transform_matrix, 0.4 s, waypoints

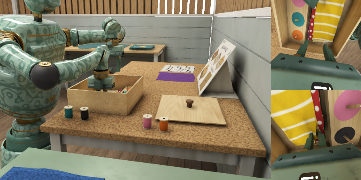R 475 -95 827, 1 -1 -100, 100 0 1, 17. L 465 92 944, 1 0 -100, -100 1 -1, 51. Base. Camera 872 -1071 1202, -23 93 -29, 97 24 0
right matrix: -0.002 1.000 0.008 0.475 1.000 0.002 -0.005 -0.095 -0.005 0.008 -1.000 0.827; gripper: 0.017
left matrix: -0.011 -1.000 0.006 0.465 -1.000 0.011 0.002 0.092 -0.003 -0.006 -1.000 0.944; gripper: 0.051
base: 0.000 0.000 0.000

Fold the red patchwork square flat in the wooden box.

right matrix: -0.002 1.000 0.007 0.477 1.000 0.002 -0.005 -0.095 -0.005 0.007 -1.000 0.837; gripper: 0.020
left matrix: -0.011 -1.000 0.006 0.465 -1.000 0.011 0.003 0.092 -0.003 -0.006 -1.000 0.944
